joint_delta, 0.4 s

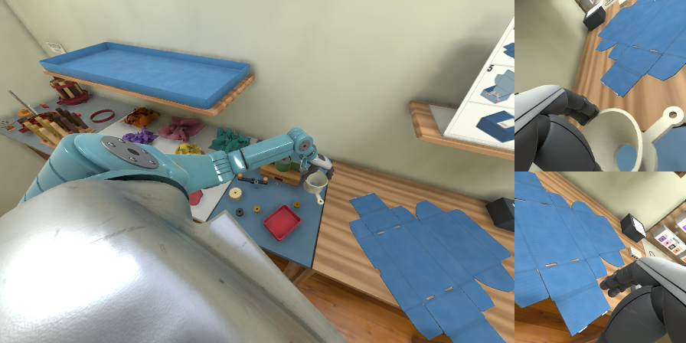R joints -13 42 9 116 36 -63 12, 385 -397 155, 0 0 -100, 100 0 0, 96, tips 15 -12 123, 21 106 124, 4 106 125. L joints 36 28 -33 79 48 -61 -15, 547 205 148, -1 0 -100, -81 58 1, 84, tips 15 6 124, 24 -95 125, 6 -91 126. Torso joints 447. Base. Head 47 50. Camera 82 56 699, 44 47 -77, 73 -68 0

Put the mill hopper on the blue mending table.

R499500500500500501500500 L524447473288641579198486t500484502i499507501m500508499 B500500500 E499500
